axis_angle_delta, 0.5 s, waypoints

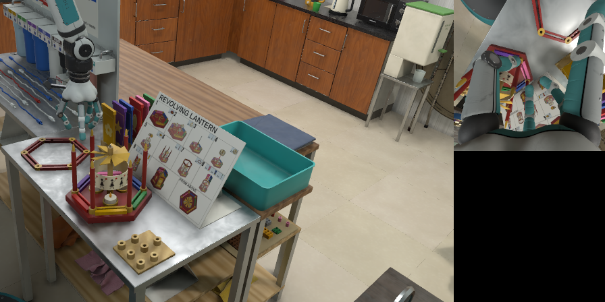R 463 -39 1006, 0 -1 -100, 97 -23 0, 49, tips 0 -38 147, 109 -35 133, 17 24 147, -18 25 147, -113 -36 129. Base. Camera -258 -1159 1715, 70 51 -50, 65 -75 14

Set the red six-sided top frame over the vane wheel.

position: -0.9 8.8 -3.9; rotation: 0.01 0.00 -1.00 17.2; gripper: 3.5; thumb: 0.0 1.2 -0.2; index: 0.3 -0.1 -0.3; middle: -0.3 -0.5 -0.2; ring: 0.4 -0.6 -0.2; little: 0.0 0.0 0.0
base: 0.0 0.0 0.0
